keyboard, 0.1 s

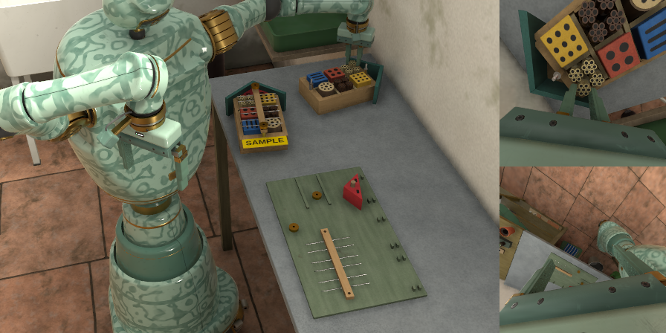R -189 806 886, 0 100 1, -87 -1 49, 110. L 317 1177 1822, 0 100 0, -93 0 37, 24. Base. Camera 1262, -1 67 74, 100 2 0

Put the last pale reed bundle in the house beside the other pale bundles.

L> f3 w1 x4
